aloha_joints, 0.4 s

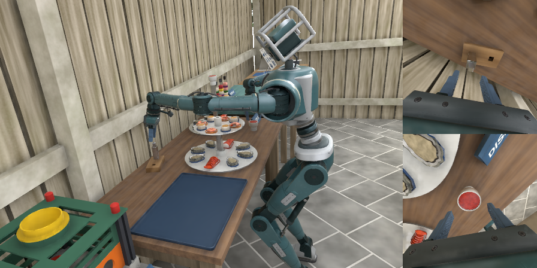R joints 82 85 -89 135 -86 83 -86, 275 -290 870, -12 14 -98, -71 -71 -1, 78. L joints 93 21 -92 41 -94 81 -143, 677 248 928, 20 6 -98, -29 96 0, 49. Torso joints 334. Base. Camera -141 1450 1446, 39 -86 -35, -92 -37 -10
[1.622, 0.363, -1.613, 0.715, -1.648, 1.420, -2.491, 0.44, 1.423, 1.489, -1.562, 2.363, -1.492, 1.456, -1.500, 0.71, 0.334, 0.000, 0.000, 0.000]

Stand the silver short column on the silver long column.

[1.543, 0.372, -1.628, 0.738, -1.672, 1.335, -2.429, 0.44, 1.423, 1.489, -1.562, 2.363, -1.492, 1.456, -1.499, 0.71, 0.334, 0.000, 0.000, 0.000]
